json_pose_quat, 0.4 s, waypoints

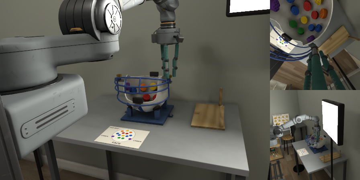R 690 -133 232, 0 0 -100, 100 -5 0, 33. Base. Camera -197 -344 437, 88 38 -29, 38 -92 -7
{"arm": {"position": [0.690, -0.133, 0.232], "rotation": [0.000, 0.723, 0.691, 0.001], "gripper": 0.033}, "base": [0.000, 0.000, 0.000]}

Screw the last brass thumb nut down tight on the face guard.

{"arm": {"rotation": [0.000, 0.426, 0.905, 0.002], "gripper": 0.021}}
